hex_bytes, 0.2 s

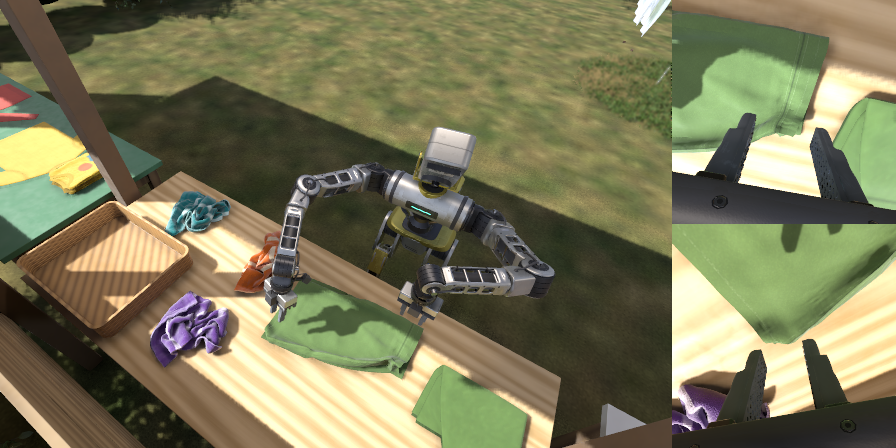R -134 1026 499, -14 96 -24, 67 -9 -74, 33. L 280 929 456, 0 100 0, 85 0 -53, 49. Base. Camera 1936, 4 75 66, 100 -6 0

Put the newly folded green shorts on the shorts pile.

8FE8C86A58438E473B9E38008008008008008008E9800800800
